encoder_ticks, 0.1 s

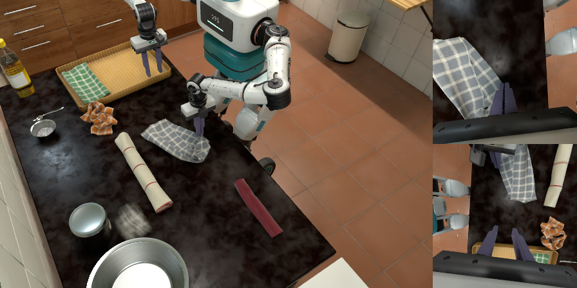R joints 105 21 -86 96 -75 97 -6, 426 -52 962, 0 0 -100, 99 -14 0, 40. L joints 94 49 -106 118 86 -77 -29, 392 196 782, 0 0 -100, -99 13 0, 2. Torso joints 276. Base. Camera 974 1015 1897, -41 -50 -77, -77 63 0
3239,2291,1066,3141,1190,3156,1979,40,3114,2603,843,3387,3027,1169,1722,2,276,0,0,2048

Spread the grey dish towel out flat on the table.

3240,2292,1066,3142,1190,3156,1979,40,3130,2607,843,3396,3033,1164,1725,0,276,0,0,2048
